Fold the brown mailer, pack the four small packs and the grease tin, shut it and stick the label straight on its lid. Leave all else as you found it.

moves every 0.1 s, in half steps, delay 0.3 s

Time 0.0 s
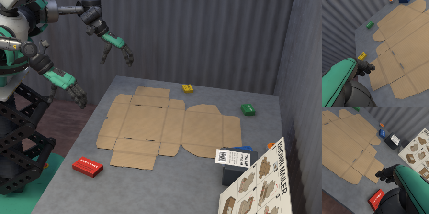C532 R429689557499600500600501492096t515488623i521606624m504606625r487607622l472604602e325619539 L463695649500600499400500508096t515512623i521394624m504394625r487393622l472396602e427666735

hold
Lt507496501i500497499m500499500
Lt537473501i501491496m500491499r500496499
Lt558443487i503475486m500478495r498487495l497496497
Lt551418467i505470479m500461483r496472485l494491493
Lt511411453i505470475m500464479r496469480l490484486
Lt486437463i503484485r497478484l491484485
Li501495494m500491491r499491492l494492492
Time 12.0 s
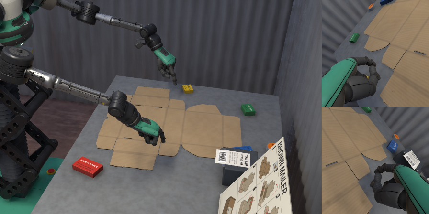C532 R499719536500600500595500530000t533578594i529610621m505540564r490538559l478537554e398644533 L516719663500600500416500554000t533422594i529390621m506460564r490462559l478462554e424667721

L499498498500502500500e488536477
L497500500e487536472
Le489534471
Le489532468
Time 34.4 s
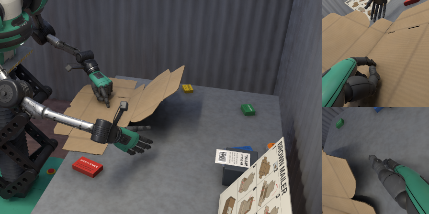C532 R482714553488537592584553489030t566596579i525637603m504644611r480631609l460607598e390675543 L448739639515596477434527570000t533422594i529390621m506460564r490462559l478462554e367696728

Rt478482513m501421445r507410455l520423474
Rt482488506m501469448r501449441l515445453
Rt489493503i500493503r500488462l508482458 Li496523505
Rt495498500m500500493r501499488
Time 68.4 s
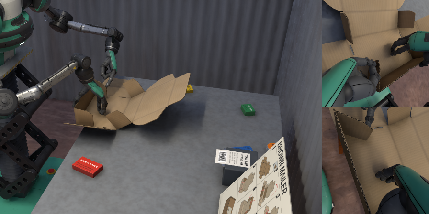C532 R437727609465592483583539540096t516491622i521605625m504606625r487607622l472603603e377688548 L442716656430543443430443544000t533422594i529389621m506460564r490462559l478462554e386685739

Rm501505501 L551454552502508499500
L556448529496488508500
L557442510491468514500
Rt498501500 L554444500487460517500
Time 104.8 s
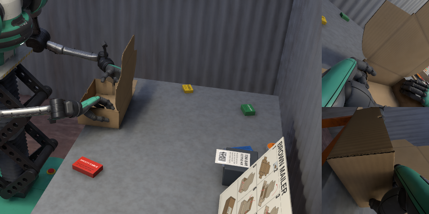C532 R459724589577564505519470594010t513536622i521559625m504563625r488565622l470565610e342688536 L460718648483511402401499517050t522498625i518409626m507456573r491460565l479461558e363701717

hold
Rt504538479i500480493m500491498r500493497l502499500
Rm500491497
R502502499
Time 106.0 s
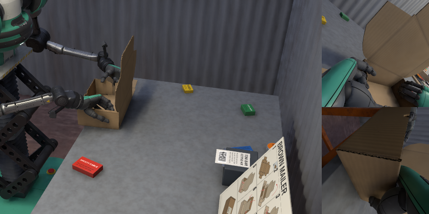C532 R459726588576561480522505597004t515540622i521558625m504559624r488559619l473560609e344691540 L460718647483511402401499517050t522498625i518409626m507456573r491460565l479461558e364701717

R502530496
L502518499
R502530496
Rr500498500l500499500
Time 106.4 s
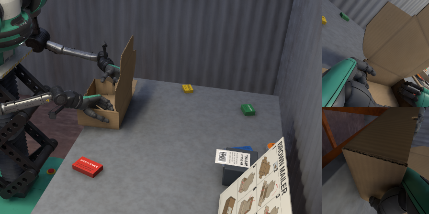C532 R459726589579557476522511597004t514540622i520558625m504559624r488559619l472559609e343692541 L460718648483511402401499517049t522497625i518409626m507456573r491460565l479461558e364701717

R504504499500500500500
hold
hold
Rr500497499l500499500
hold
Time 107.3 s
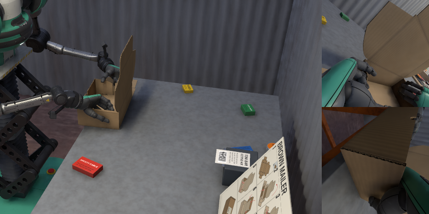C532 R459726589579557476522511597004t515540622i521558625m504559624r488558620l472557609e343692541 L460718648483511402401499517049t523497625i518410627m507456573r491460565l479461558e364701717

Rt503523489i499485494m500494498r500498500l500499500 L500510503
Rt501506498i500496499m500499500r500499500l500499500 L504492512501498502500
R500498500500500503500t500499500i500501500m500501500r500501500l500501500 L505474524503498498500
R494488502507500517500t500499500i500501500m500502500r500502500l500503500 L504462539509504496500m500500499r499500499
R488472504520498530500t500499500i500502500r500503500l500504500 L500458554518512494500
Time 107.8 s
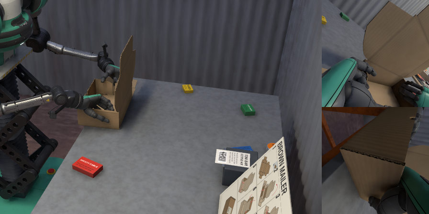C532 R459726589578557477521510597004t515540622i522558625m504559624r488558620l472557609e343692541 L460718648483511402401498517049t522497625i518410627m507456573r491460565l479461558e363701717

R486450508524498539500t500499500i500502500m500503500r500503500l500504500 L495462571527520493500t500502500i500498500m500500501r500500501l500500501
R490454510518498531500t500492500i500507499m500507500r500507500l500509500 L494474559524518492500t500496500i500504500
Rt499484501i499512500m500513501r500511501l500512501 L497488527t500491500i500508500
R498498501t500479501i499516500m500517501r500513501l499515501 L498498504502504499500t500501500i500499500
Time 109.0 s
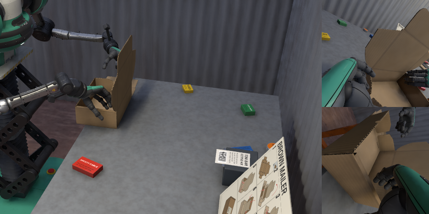C532 R456718590561578487519502598070t515504625i521589625m504590625r487588622l473587610e351688536 L459709664473530409404501528045t515495624i515412626m507456574r490460566l479461559e367693732

R486446515511500532500 L491472566526520491500r500500501l500500501
R483436535514500547500 L490468577532524489500t500499500i500502500m500500499r501500500l500500499
R490460561512500551500 L495482544518514494500i501500500m500500501l500500501
R501490576510500547500 L499496513m500500501
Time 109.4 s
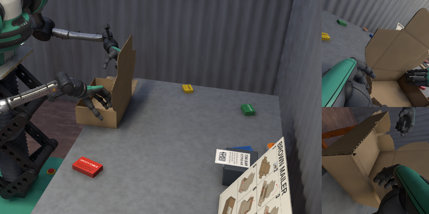C532 R456717591559580488519502598071t515504625i521589625m504589625r487589622l473591608e352688536 L459708665472533410405501530041t515492624i515415625m506456574r490460566l479461559e367693734

R504508576508500541500 Li500499500r499500500
R502532563505498531500
R498562541503500515500
R495578521
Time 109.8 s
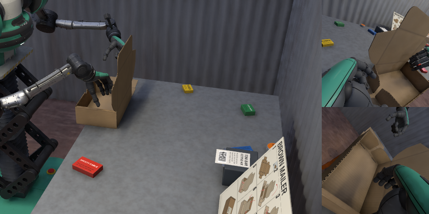C532 R452709602527596495519500598071t515504625i521589625m504589625r487590622l473592608e369688541 L457704676465547419408500540040t515491624i515416625m506456574r491460566l478461560e370686741

R496578508
R497566502
R498552501
R498540501
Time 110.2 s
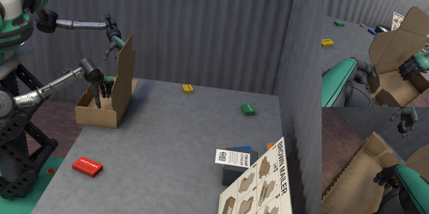C532 R452721612513599497519500598071t515504625i521589625m504589625r487590622l473592608e374690549 L457704676465547419408500540040t515491624i515416625m506456575r490460566l478461560e370686741

R500532500
R498528497
Rt500502500i500502500
R499530496t501503500
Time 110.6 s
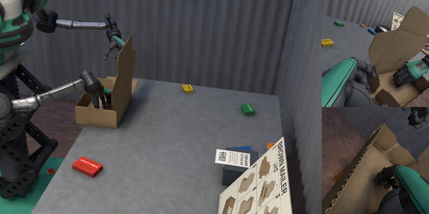C532 R452733613514599498519499598071t515503625i521588625m504589625r487590622l473592608e371693550 L457704676465547419408500540040t515491624i515416625m506456575r490460566l478461560e370686741

hold
Rt501504500i501503500
Li500499500
Rt501505500 Lt500504501i501494501m500499507r500500502l501500500
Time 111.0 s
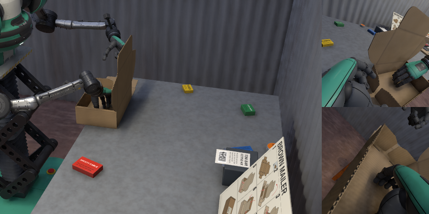C532 R451733613515599498519499598072t514502624i521588625m504589625r487590622l473592608e371693550 L456704676465547419408500540040t515491624i515416625m506456575r490460566l478461560e370686741

Rt501505501i501503501 L504500499t500510501i503488501m499492529r500502520l502504510
Rt501505501i501504501 Lt501513500i505482499m498464547r498481548l500493535
Rt501505501 Lt501513499i505488499m498442541r496449553l495462547
Rt501506501 Lm499447521r498439534l491436532
Lt500506499i502496499r500456510l493443509
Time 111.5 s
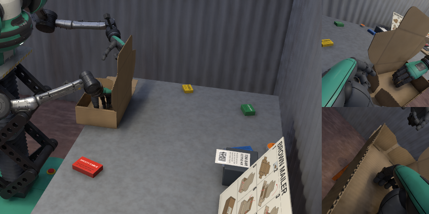C532 R451733613515599498519499598071t515503624i521588625m504589625r487590622l473592608e371693550 L456704676465547419408500540052t515498625i517406626m505454593r490463578l480464566e370686741

Ri500504500 Lt499505498m500489499l498472496
Rt501506501 Lt499504499m500496500r500490499l500490495
Lr500492499l500495497
Ri500505499
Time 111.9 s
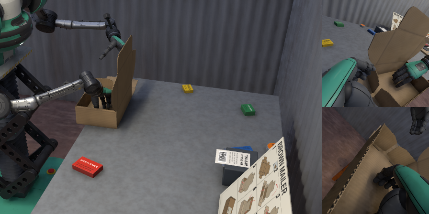C532 R451733613515599498519499598071t515503624i521588626m504589625r487590622l473592608e371693550 L456704676465547419408501540096t516509624i521396625m504397625r488402623l471402606e370686741

Rt501504500i500504499 Ll500498499
Rt501502500i500502500 L496502505507506492500t500491501i500505501m500505499r500504500l500503502
Ri500501500 L479504513519516476500t500489501i500510501m500511499r500511500l501507504
Ri500500501 L469506518528524464500t500488501i500512501m500512500r500511500l501508504
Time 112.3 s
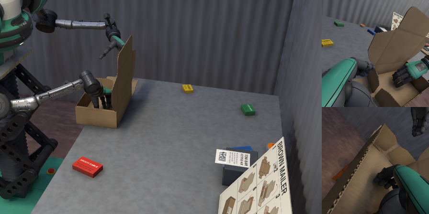C532 R451733613515599498519499598071t514503625i521589625m504589625r487590622l473592608e371693550 L456704676465547419408501540096t515512623i521394624m504394626r488394622l472396602e370686741

L464508522532528462500t500488500i500512500m500513500r500510499l501509504
L465508523532530462500t500489500i500512500m500512501r500511500l500509504
L465506523530530460500t500495500i500501500m500501500r500507500l500506502
R499530496497500502500 L467506522530530460500t500498500i500501500m500501500r500501500l500505501
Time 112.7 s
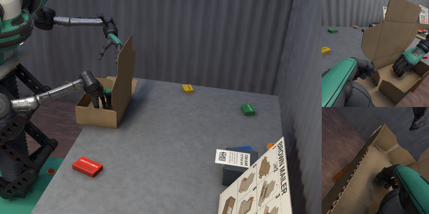C532 R451733613515599498519499598072t514502624i521588625m504589625r487590622l473592608e371693550 L451706680466565432415511552080t515500624i521406626m504405625r488404622l472403606e367684744

L468508524530528460500t500499500i499500500m500501500r500503500l500503500
L469510525529528462500t500494500i500505500m500504500
L469516522526526461500t500499500i500501500m500501500r500501500l499496499
L471530518515522457500t500499500m500501500r500501500l499497499
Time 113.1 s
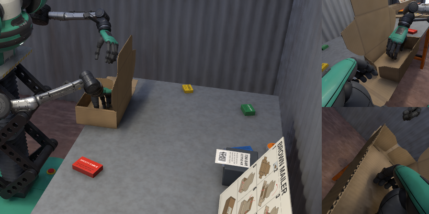C532 R451733613515599499519499598072t514502624i520587625m504589625r487590622l473592608e371693550 L443708686478588457434519573067t515493624i521411626m504411625r488411622l473414610e361680747

L473550510501518450500t500501500i500501500m500502500r500501500
L476566505489514448500l499498499
L480572503485514446500l499497499
L482574503485514446500
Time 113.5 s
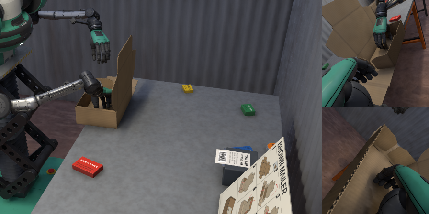C532 R451733613515599499519499598072t514502624i520587626m504589625r487590622l473592608e371693550 L436713691503596473455525586062t515490624i521413626m504413625r488414622l473414610e349678746

L484572502485514446500
L489572498487512445500
L495576494490508445500
L503582483492504449500e514530458
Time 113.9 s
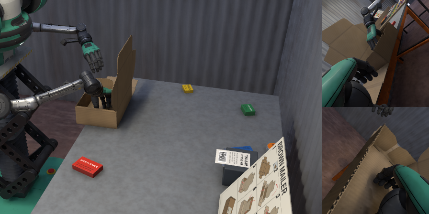C532 R451733613515599499519499598072t514502624i520587626m504589625r487590622l473592608e371693550 L432728692538584462478548585060t515490624i521415626m504415625r488415622l473416611e332685730

L510592470493496450500e526526474
L521588465498490457500e534532465
L534568465501490467500e543534456
L545542470500494480500e547530466
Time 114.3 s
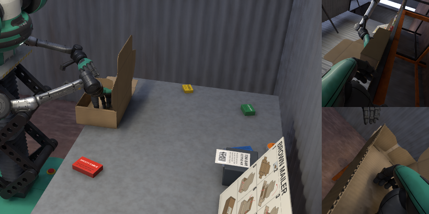C532 R451733613515599499519499598072t514502624i520587626m504589625r487590622l473592608e371693550 L432744688566560454504558581060t515490624i521415626m504415625r488415622l473416611e332692717

L555518474501498492500e547520483
L550494481e528510497
L527462490e494496505
L507442492e470488507
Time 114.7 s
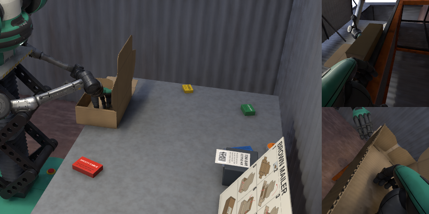C532 R451733613515599499519499598072t514502624i520588626m504589625r487590622l473592608e371693550 L440756681580543457512558581060t515490624i521415626m504415625r488415622l473416611e341699709

L500438490e466486508
L501442484r499499500e469488505
L501444482e473484517
L502448476e477480527
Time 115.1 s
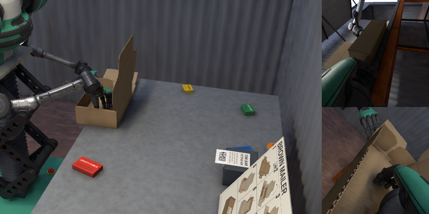C532 R451733613515599499519499598072t515502624i520587626m504589625r487590622l473592608e371693550 L445749679580543458512557581060t515490624i521415626m504415625r488416622l473416611e342699709

L503450470r498498499e482480530
L507444480r500499500e487484527
L517432503e494486529
L533424518502500503500m500497500r501500500e510486545
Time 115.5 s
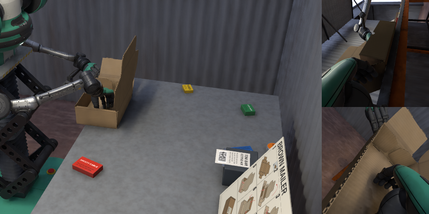C532 R451733613515599499519499598072t514502624i520587626m504589625r487590622l473592608e371693550 L444735675580543458512557581059t515490624i521415626m504417625r487415622l473416611e336695713

L551420519513504508500
L566426509520508510500
L570440491521508509500
L569458469521506509500
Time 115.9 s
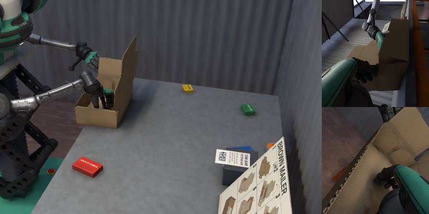C532 R451733613515599499519499598072t514502624i520588626m504589625r487590622l473592608e371693550 L449720676579546459511556582060t515490624i521415626m504416625r488415622l473416611e335692721

L567472449520504507500
L561484438516502505500
L550494433514502505500
L534502431510502503500
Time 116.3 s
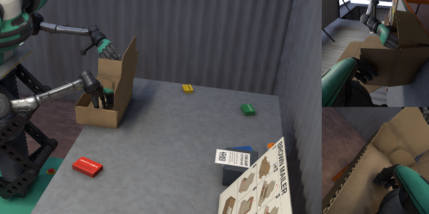C532 R451733613515599499519499598072t514502624i520587626m504589625r487590622l473592608e371693550 L463708672573558462513542590060t515490624i521415626m504415625r488415621l473416611e353688737

L511510427
L495522432m500501500
L492534442500500500500
L494542455i501494500
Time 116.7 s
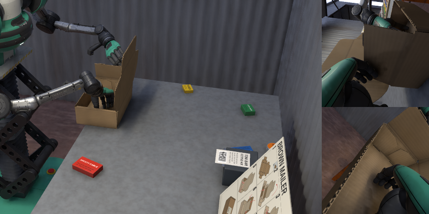C532 R451733613515599499519499598072t514502624i520587626m504589625r487590622l473592608e371693550 L472706658571563467513534593059t515490624i521418626m504415625r488415621l473416611e372687741

L498546470498500501500i501494500
L503542483501500502500t500498500i501500500r500502500l500498499
L504534492514500499500t500494500i500505500m500502500l500499499
L505524496523500498500t500490500i500508500r500505500l499502498
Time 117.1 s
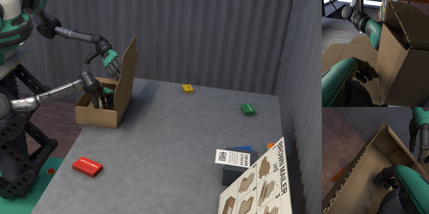C532 R451733613515599499519499598072t514502624i520587626m504589625r487590622l473592608e371693550 L470713647571562467513535593059t515490624i520417625m504415625r488415621l473416611e374691735

L504520499525500497500t501489499i500509499m500503499
L504520502525500497500r500505500l499503498
L504520502523500498500t502490499i500508500m500504500r500505500l500502499
L504518502522500499500i500508500m500504500r500506500l500505500
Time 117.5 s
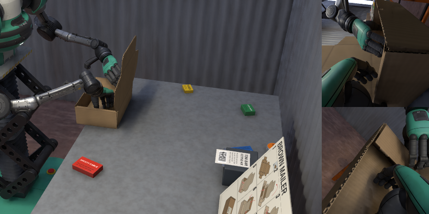C532 R451733613515599499519499598072t514502624i520588626m504589625r487590622l473592608e371693550 L470719645572565474513524596053t514486624i521418625m504417625r488418621l473419611e375693733

L502518503520500497500t502492499i500508499m500504500r500505500
L504516505519500499500t502492499i500508499m500504500r500505500l500505500
L505516504519500499500t501492499i501508499m500504500r500504500l500504500
L505514504519500499500i501508499r500503500
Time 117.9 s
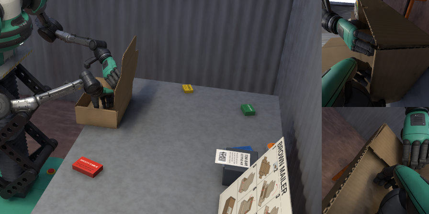C532 R451733613515599499519499598072t514502624i520588626m504589625r487590622l473592608e371693550 L470722646573566485514507599042t514480624i520423625m504421625r488425621l472423609e376694731

L504514505519500499500t501493499i501507499m500503500r500503500l500503500
L504514505517500500500t501493499i500506499m500503500r500503500l500503500
L504510505516500498500i500505500m500503500r500503500l500503500
L505508504512500499500t501495499i500505500m500503500r500503500l500503500
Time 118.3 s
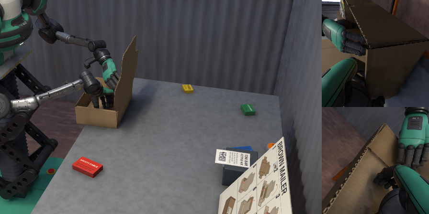C532 R451733613515599499519499598072t514502624i520588626m504589625r487590622l473592608e371693550 L470725648575566494514493599032t514475623i521429625m504426625r488429621l472427609e377695729

Li500505500m500503500r500503500l500503500
L504504502503500500500t500496499i500506499l500503500
Lt500495499m500502500r500502500
Li500507499m500502500r500502500l500502500
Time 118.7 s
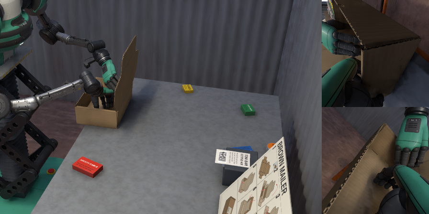C532 R451733613515599499519499598071t514502624i520588626m504589625r487590622l473592608e371693550 L470726648575566501514483598025t515471623i520432625m504429625r488433621l472431609e379695727

L506506501t501486496i500512497m500504499
L507508502t503472489i500519494m500507497
L507510502t504464484i500524492m500509497
L505510504498500501500
L505510504492500503500t504464483i500526491m500507499r500502500l500502500
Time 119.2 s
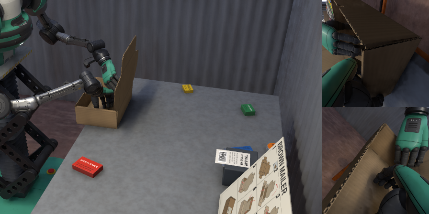C532 R451733613515599499519499598071t514502624i520588626m504589625r487590622l473592608e371693550 L470726648575566501514483598023t515470623i520432625m504432625r488436621l472434609e379695727

L505508504481500504500t504464482i500527490m500508498r500504500l500504500
L505506504472500506500
L505504504466500508500
L504502502463502507500
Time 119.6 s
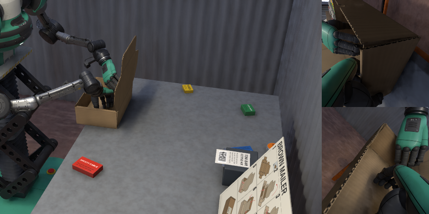C532 R451733613515599499519499598072t514502624i520587626m504589625r487590622l473592608e371693550 L470726649575566499514486598016t514467623i521434625m504437623r488436621l472435609e378695729

L502498499462502506500t506468484i496516493m501508497r500503500l501503500e495484524
L503496500465500506500m501509496r500506498
L504496499466500505500t508469484r500508497l501504499
L507494500t509468483r501509496l501506498
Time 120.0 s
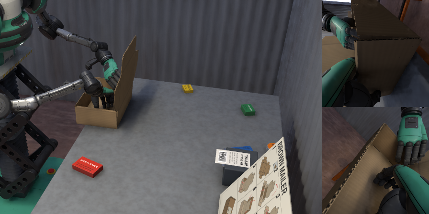C532 R451733613515599499519499598072t514501624i520587626m504589625r487590622l473592608e371693550 L471726650573567483514510598003t513461621i524444623m504441623r488439622l472438609e377691735

L506494498500498500500t510467483i498513494l502507498
L505496496516498498500r501510496l502506499
L504498495526500496500
L505498496524500495500i500514494
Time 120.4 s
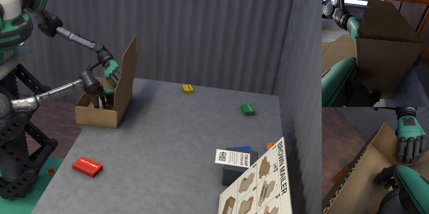C532 R451733613515599499519499598072t514502624i520587626m504589625r487590622l473592608e371693550 L470726650570564469514530594003t511462622i522446623m505441623r487437623l471435610e375690737

L506500498512498496500
L506500498i500516493
hold
hold
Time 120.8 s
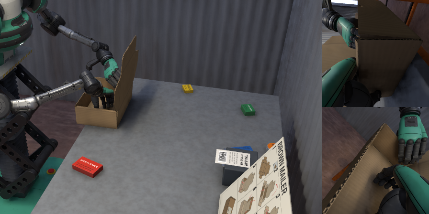C532 R451733613515599499519499598072t514502624i520587626m504589625r487590622l473592608e371693550 L470726650572566480515513598003t513461622i520444624m505442623r488440622l471439609e378688738

L506502498503498498500
L505508496517498493500
L505514496525500487500
L503520498524500485500t508469483
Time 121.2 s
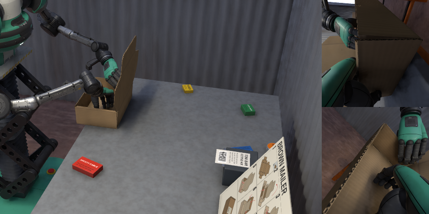C532 R451733613515599499519499598072t514502624i520587626m504589625r487590622l473592608e371693550 L470726650573566482514512598003t513461622i520444624m505442623r488440622l472439609e378689737

L504526499519500486500
L507530502515500487500
L507534502509500489500t507466481i501518492m500505498r500503499l500501500
L508536504
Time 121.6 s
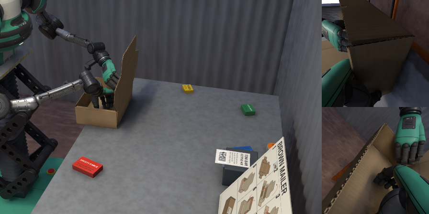C532 R451733613515599498519499598071t514502624i520588626m504589625r487590622l473592608e371693550 L470726650579560492514494599003t513462622i519444624m505443622r488443620l473441609e377691734

hold
hold
hold
R498502501498502504500 L505528506500500507500
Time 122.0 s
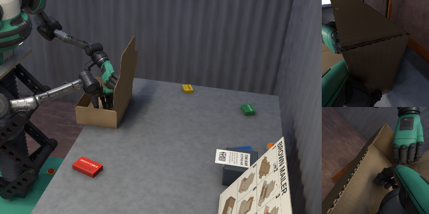C532 R451733613515599498519499598071t514503624i519588626m504589625r487590622l473592608e371693550 L471726650583556495514489599004t514462622i524443624m505443623r488444620l473441609e375693733

R498476504498504504500t502504500i502500500m500499500 L502520506499500516500
R512452503t501505500i501498500 L499512506497500517500
R525442497t500499500i500501500m500500501e525488504 L499508506498500514500
R530444490500502500500m500501500e529488506 L510510503500500510500
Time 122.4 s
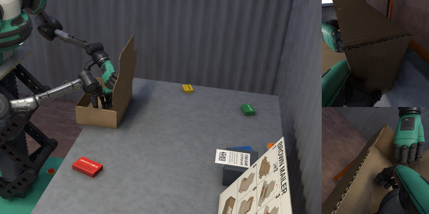C532 R450732613514599498520499598070t515505624i520589626m504589625r487590622l473592608e371693550 L471726650580559494513491599004t513462622i525443624m505443623r488444620l473442609e376692733

R520466493
hold
L501510502
R502500499
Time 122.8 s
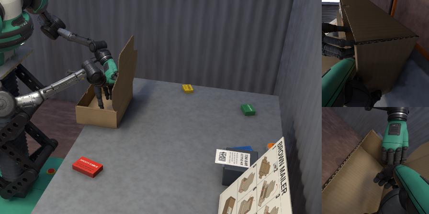C532 R455721612514599497521500598069t515505624i521589626m504589626r487590622l473592608e375691550 L471726650576565493514494599004t514461622i526443625m505442623r488443620l473442609e379691734

L500500500500500500500
hold
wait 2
R498500501 L500502500
Lt505469482l500501500
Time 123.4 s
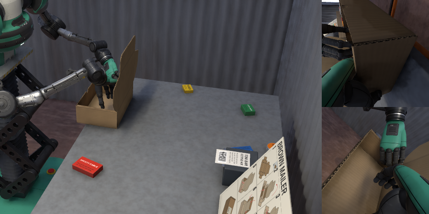C532 R456720612514599497522500598070t515504624i521589626m504590625r487590622l473592608e376690550 L472726650576565493514494599004t514461622i526443625m505442623r488443621l473442609e379691734

R514478495 L524502495t504475488i494515493m500504498
R535446487 L557504486499502498500t503478490i494513494m500503499r500503499
R545434484 L571504482t504477490i495514494
R539442486500502500500 L567502486t505474487i498518492m500505498r501504499
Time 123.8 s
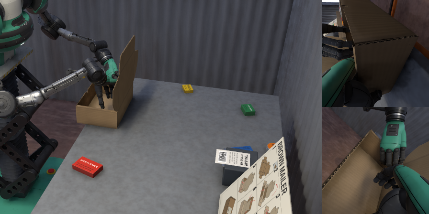C532 R455720612514599497522500598070t515504624i521589626m504590625r487590622l473592608e376690550 L472726650576565493514494599004t514461622i526443625m505442623r488443621l473442609e379691734

R523462491 L548500492t505473486i499520491m500506497
R508484497 L532500494500502500500t504478490i499516493m500505498
L519500496t502490496i499507497m500502499r500501499
Lt500501500i500499500m500499500r499500500
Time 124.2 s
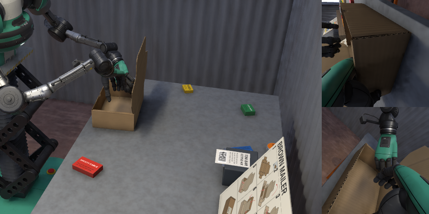C532 R464708609514599497522500597070t515504624i521589626m504590625r487590622l473592608e384686551 L485726647576564492515495599004t513460622i521441625m504441623r487443621l473443609e390692728

Lt500501500r499499500l500499500
Lt500501500i500498500m500498500r500498500l500498500
Lt500501500i500498500m500498500r500497500l500497500
Lt500503500i500496500m500496500r500496500l500495500
